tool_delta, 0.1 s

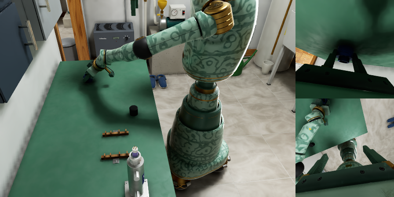R -63 353 1192, 0 100 0, 7 0 100, 110. L -337 708 1118, -61 75 27, -38 3 -92, 47. Base. Camera 732, 0 61 79, 100 0 0

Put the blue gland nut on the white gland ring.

L492500490500500500490 B500500500
